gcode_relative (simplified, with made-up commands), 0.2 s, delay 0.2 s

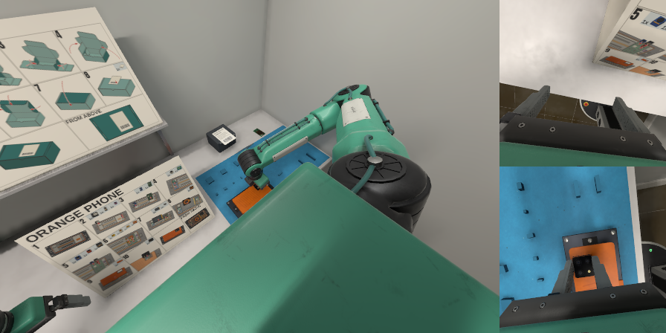R 366 -337 43, 0 -26 -96, -100 2 -1, 32. L 365 333 154, 0 0 -100, 2 -100 0, 110. Base. Head -42 53. Camera 109 -49 689, 44 -40 -80, -67 -75 0

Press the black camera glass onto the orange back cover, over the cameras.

T1 G91 G1 X-0.4 Y0.3 Z0.4 A0.0 B0.0 C0.0 S46.6
